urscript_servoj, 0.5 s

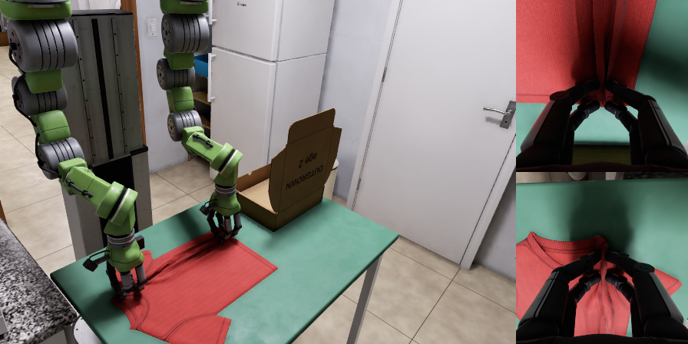R joints 2 -34 44 90 137 123 -45, 360 -207 17, 1 0 -100, -100 0 -1, 3, tips 18 -8 147, 18 11 148, -18 12 147, -18 -9 147. L joints -16 -31 43 88 43 -124 59, 358 117 17, 0 0 -100, -100 0 0, 5, tips 18 11 147, 18 -10 147, -18 -11 147, -18 12 146. Torso joints 826. Base. Camera 1029 -533 747, -57 67 -48, 73 68 7
servoj([0.0334, -0.5903, 0.7652, 1.5627, 2.3985, 2.1458, -0.7796]) # right
rq_move(249) # right
set_thumb([0.018, -0.008, 0.147]) # right
set_index([0.018, 0.011, 0.148]) # right
set_middle([-0.018, 0.012, 0.147]) # right
set_ring([-0.018, -0.009, 0.147]) # right
servoj([-0.2828, -0.5495, 0.7591, 1.5327, 0.7537, -2.1617, 1.0370]) # left
rq_move(244) # left
set_thumb([0.018, 0.011, 0.147]) # left
set_index([0.018, -0.010, 0.147]) # left
set_middle([-0.018, -0.011, 0.147]) # left
set_ring([-0.018, 0.012, 0.146]) # left
set_torso([0.826])
set_base([0.000, 0.000, 0.0000])

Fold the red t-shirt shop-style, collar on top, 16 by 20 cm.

servoj([0.0378, -0.5860, 0.7618, 1.5543, 2.4014, 2.1448, -0.7838]) # right
rq_move(255) # right
set_thumb([0.018, -0.003, 0.145]) # right
set_index([0.018, 0.002, 0.144]) # right
set_middle([-0.018, 0.002, 0.143]) # right
set_ring([-0.018, 0.002, 0.144]) # right
servoj([-0.2794, -0.5486, 0.7574, 1.5297, 0.7544, -2.1623, 1.0343]) # left
rq_move(252) # left
set_thumb([0.018, 0.009, 0.146]) # left
set_index([0.018, -0.008, 0.146]) # left
set_middle([-0.018, -0.005, 0.147]) # left
set_ring([-0.018, 0.005, 0.147]) # left
